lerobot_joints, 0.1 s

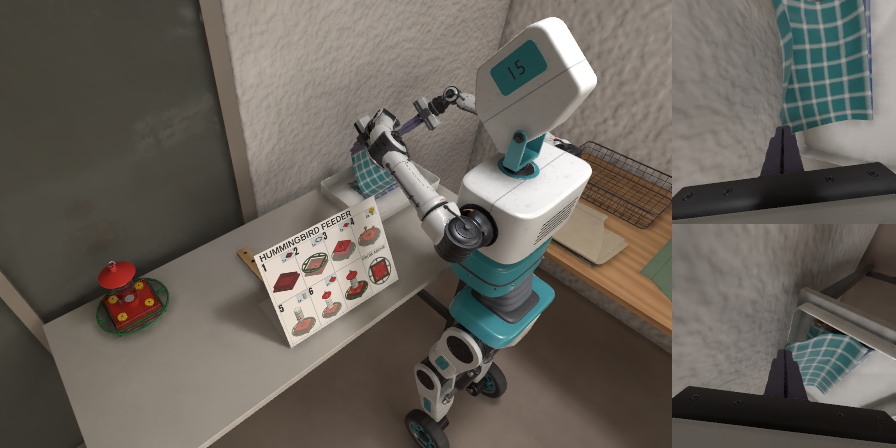R joints 74 43 -68 55 -72 57 -101, 707 -270 157, 49 55 -67, -81 1 -58, 2. L joints 106 -6 -126 52 -85 49 -28, 710 -28 179, 60 -6 -80, -80 1 -60, 2. Torso joints 400. Base. Camera -314 923 1120, 56 -46 -69, -64 -77 0
{"right_j1.pos": 73.9, "right_j2.pos": 43.4, "right_j3.pos": -67.8, "right_j4.pos": 55.2, "right_j5.pos": -72.0, "right_j6.pos": 56.7, "right_j7.pos": -100.8, "right_grip.pos": 2, "left_j1.pos": 106.4, "left_j2.pos": -6.5, "left_j3.pos": -125.7, "left_j4.pos": 52.1, "left_j5.pos": -85.3, "left_j6.pos": 48.8, "left_j7.pos": -27.6, "left_grip.pos": 1, "t1.pos": 400.1, "forward.pos": 0.0, "left.pos": 0.0, "turn_left.pos": 0.0}

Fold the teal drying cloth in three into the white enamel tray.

{"right_j1.pos": 72.8, "right_j2.pos": 42.2, "right_j3.pos": -67.1, "right_j4.pos": 53.1, "right_j5.pos": -71.7, "right_j6.pos": 55.0, "right_j7.pos": -103.7, "right_grip.pos": 0, "left_j1.pos": 104.5, "left_j2.pos": -7.0, "left_j3.pos": -125.3, "left_j4.pos": 50.0, "left_j5.pos": -87.4, "left_j6.pos": 48.0, "left_j7.pos": -27.6, "left_grip.pos": 0, "t1.pos": 400.2, "forward.pos": 0.0, "left.pos": 0.0, "turn_left.pos": 0.0}
